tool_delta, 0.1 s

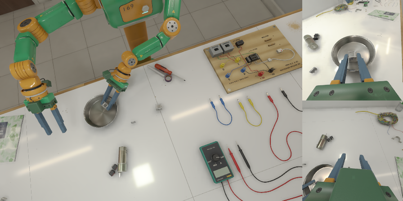R -395 585 108, 10 74 -67, -99 2 -13, 44. L -258 694 236, -54 56 -63, -76 0 65, 26. Camera 724, -8 94 34, 100 9 0

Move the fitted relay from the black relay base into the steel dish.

L499499500500500500519
